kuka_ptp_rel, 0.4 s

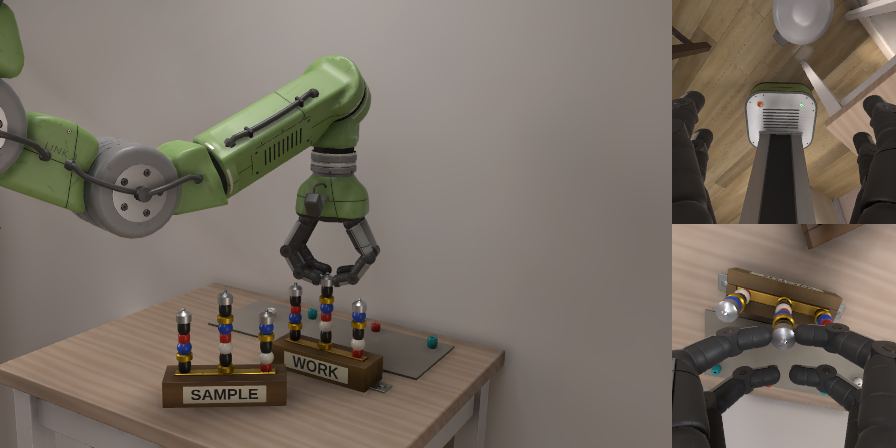R joints 60 -14 66 61 117 151 -6, 288 -550 943, 0 0 -100, 44 90 0, 15, tips 18 -16 130, 18 15 131, -18 12 129, -18 -11 129. L joints -29 -11 80 45 118 150 -123, 459 -10 987, 0 0 -100, 0 -100 0, 126, tips 18 74 147, 18 -74 147, -18 -74 147, -18 74 147. Torso joints 756. Base. Camera -658 -377 1253, 96 -18 -23, -18 -98 3

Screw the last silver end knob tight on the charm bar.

R: PTP_REL {A1 2.00, A2 0.66, A3 -0.21, A4 -0.52, A5 0.10, A6 0.05, A7 45.77}
R: GRIP(0.0)
R: SET_thumb({thumb_x 0.0, thumb_y 1.4, thumb_z -0.6})
R: SET_index({index_x -1.0, index_y -4.6, index_z -2.9})
R: SET_middle({middle_x 0.0, middle_y -4.4, middle_z -2.1})
R: SET_ring({ring_x 0.0, ring_y 3.8, ring_z -2.2})
L: PTP_REL {A1 -0.01, A2 -0.03, A3 0.17, A4 -0.09, A5 -0.10, A6 0.12, A7 -0.09}
